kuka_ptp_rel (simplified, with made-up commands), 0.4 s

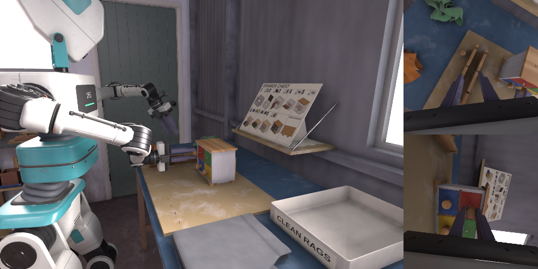R joints 68 -15 -121 77 -16 -92 -151, 532 167 121, 98 19 -1, 1 -2 100, 25. L joints 97 80 -93 130 67 -81 -81, 449 363 182, 45 14 -88, 69 -69 24, 40. Torso joints 366. Base. Camera 411 -871 448, 15 96 -22, 99 -16 0

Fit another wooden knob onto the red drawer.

R: PTP_REL {A1 -2.51, A2 -0.22, A3 1.54, A4 -3.27, A5 -3.17, A6 2.14, A7 -1.66}
R: GRIP(20.5)
L: PTP_REL {A1 -0.14, A2 0.10, A3 -0.10, A4 0.01, A5 -0.16, A6 0.20, A7 0.00}
SET_torso({t1 1.0})
